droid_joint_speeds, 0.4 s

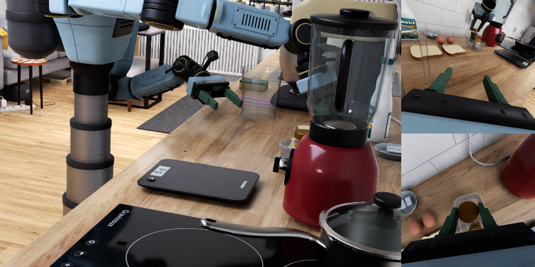R joints 93 22 -108 44 -95 57 43, 712 -283 1023, 46 -12 -88, -26 -96 0, 45. L joints -12 -7 -21 125 -157 47 -31, 408 -14 977, 74 -62 -26, -64 -77 1, 72. Torso joints 348. Camera 770 -1603 1368, -25 93 -28, 96 28 7

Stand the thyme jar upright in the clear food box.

[-0.11, -0.04, 0.00, -0.09, -0.02, -0.10, -0.02, 0.68, 0.00, 0.00, 0.00, 0.00, 0.00, 0.00, 0.00, 0.34, 0.000]
